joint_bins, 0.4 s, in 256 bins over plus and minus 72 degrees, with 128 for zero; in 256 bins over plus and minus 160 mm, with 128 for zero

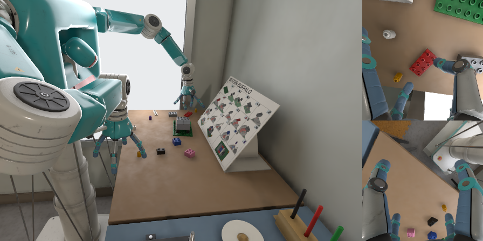R joints 49 54 -74 135 59 -87 -1, 272 -200 111, 0 1 -100, 0 100 1, 126, tips 0 -73 123, 72 0 123, 0 72 123, -72 0 123. L joints 82 50 -125 67 124 -38 74, 536 382 54, 9 -6 -99, -54 -84 0, 53, tips 0 33 123, 96 0 108, 0 -33 123, -92 0 112. Torso joints 524. Base. Camera 410 -724 478, 7 90 -42, 100 -5 6

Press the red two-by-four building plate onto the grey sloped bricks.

128 128 128 128 128 128 128 255 128 128 128 128 128 128 128 128 128 128 128 128 127 128 129 128 126 128 133 106 128 128 128 128 128 128 128 128 128 128 128 128 128 128 128 128
